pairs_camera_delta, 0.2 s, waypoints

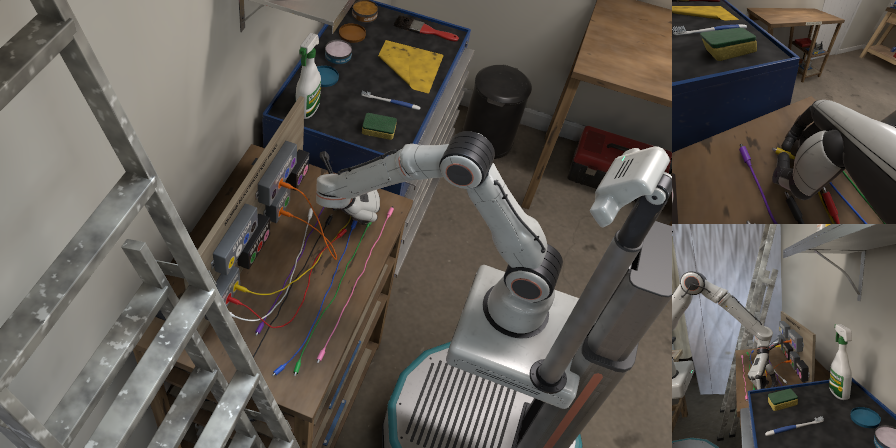R 33 -52 2243, -32 26 91, 93 -10 35, 0, tips 25 54 153, 26 80 155, 9 61 92, -14 58 82, -31 59 74. Base. Camera 1737, 5 -61 -79

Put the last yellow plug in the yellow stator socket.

position x=+7 y=-8 z=-40 rotation rx=+0.1 ry=-0.2 rz=+0.1 thumb thumb_x=+0 thumb_y=+5 thumb_z=-2 index index_x=+1 index_y=-7 index_z=-3 middle middle_x=+0 middle_y=+1 middle_z=-2 ring ring_x=-1 ring_y=+1 ring_z=-1 little little_x=+0 little_y=+1 little_z=-2 | base forward=+0 left=+0 turn_left=+0.0
